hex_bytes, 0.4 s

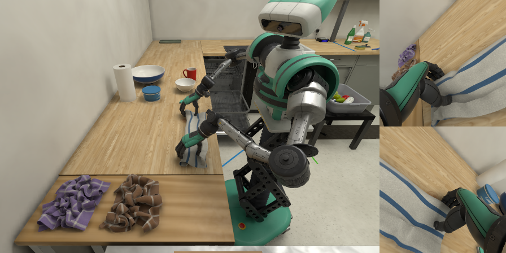R -7 628 1032, -1 100 0, -100 -1 -5, 49, tips 15 13 125, 21 77 125, 4 77 126, -12 79 122, -28 90 109. L -6 628 690, -2 100 0, 100 2 0, 59, tips 15 -11 124, 21 -84 125, 4 -85 125, -12 -85 121, -27 -83 109. Base. Camera 1557, -1 57 82, 100 1 0

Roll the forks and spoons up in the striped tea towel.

800800800800800800A2B80183B8007FF7B18008017A38008007A08018008008008008008008008008008678007C680080C84C80080184F8017FE85080080085B7FF800800800
